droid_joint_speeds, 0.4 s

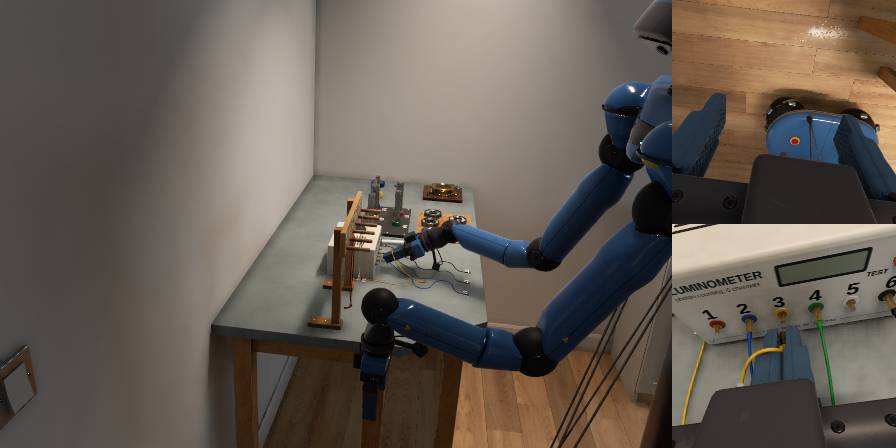R joints 33 19 71 47 -47 -58, 668 -458 43, 86 8 -50, 9 -100 0, 5. L joints 8 25 85 0 -110 -8, 571 285 57, 0 0 -100, 0 -100 0, 94. Torso joints 657. Base. Camera 409 1351 888, 22 -90 -37, -97 -25 3

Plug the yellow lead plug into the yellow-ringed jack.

[-0.01, 0.02, -0.06, 0.11, 0.08, -0.11, 1.00, 0.00, 0.00, 0.00, 0.00, 0.00, 0.00, 0.00, 0.000, 0.000, 0.000, 0.000]
